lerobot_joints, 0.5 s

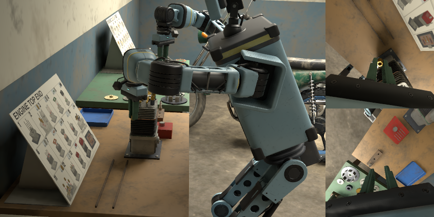R joints 155 69 -108 122 111 -98 89, 390 -329 318, 0 0 -100, 60 80 0, 25. L joints 125 36 -97 108 -84 86 111, 471 144 201, 0 0 -100, 63 -78 0, 13. Torso joints 412. Base. Camera 292 1693 760, 4 -95 -32, -100 -6 3
{"right_j1.pos": 154.8, "right_j2.pos": 68.6, "right_j3.pos": -108.0, "right_j4.pos": 121.7, "right_j5.pos": 111.0, "right_j6.pos": -98.4, "right_j7.pos": 89.3, "right_grip.pos": 23, "left_j1.pos": 125.2, "left_j2.pos": 36.3, "left_j3.pos": -97.0, "left_j4.pos": 108.4, "left_j5.pos": -83.6, "left_j6.pos": 86.2, "left_j7.pos": 110.6, "left_grip.pos": 12, "t1.pos": 412.5, "forward.pos": 0.0, "left.pos": 0.0, "turn_left.pos": 0.0}

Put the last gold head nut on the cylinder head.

{"right_j1.pos": 154.6, "right_j2.pos": 68.5, "right_j3.pos": -108.1, "right_j4.pos": 121.8, "right_j5.pos": 110.9, "right_j6.pos": -98.3, "right_j7.pos": 89.3, "right_grip.pos": 23, "left_j1.pos": 129.5, "left_j2.pos": 18.3, "left_j3.pos": -91.8, "left_j4.pos": 95.8, "left_j5.pos": -76.9, "left_j6.pos": 91.2, "left_j7.pos": 121.5, "left_grip.pos": 0, "t1.pos": 412.7, "forward.pos": 0.0, "left.pos": 0.0, "turn_left.pos": 0.0}
